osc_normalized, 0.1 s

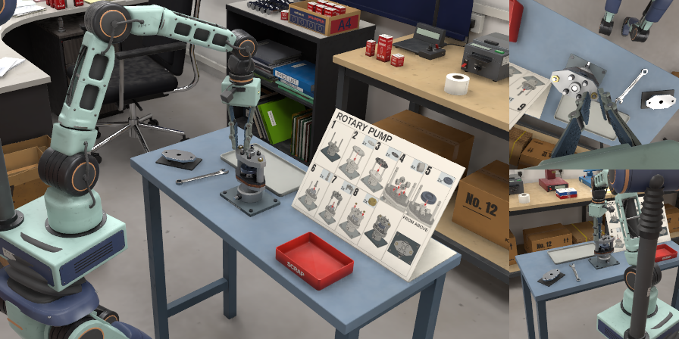R 482 -167 170, 0 0 -100, -44 90 0, 20. Base. Camera -782 -1147 981, 70 52 -49, 60 -80 2

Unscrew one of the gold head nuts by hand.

[-0.002, -0.003, 0.000, 0.001, -0.001, -0.323, 0.72, 0.000, 0.000, 0.000]
